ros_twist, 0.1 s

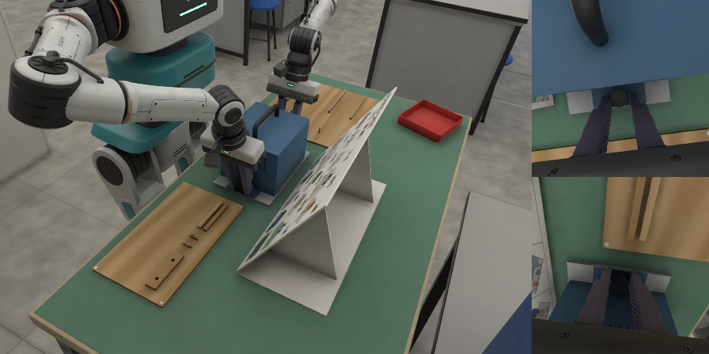R 382 -158 23, 0 26 -97, -100 -3 0, 27. L 375 69 23, 1 -26 -97, -100 -4 0, 27. Base. Camera 769 -787 686, -35 68 -65, 87 50 5

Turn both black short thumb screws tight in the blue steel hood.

right_twist: {linear: {x: -0.027, y: 0.010, z: 0.000}, angular: {x: 0.00, y: 0.00, z: 0.00}}
right_gripper: {position: 0.027}
left_twist: {linear: {x: 0.028, y: 0.002, z: 0.001}, angular: {x: 0.00, y: 0.00, z: 0.00}}
left_gripper: {position: 0.027}
cmd_vel: {linear: {x: 0.000, y: 0.000}, angular: {z: 0.00}}
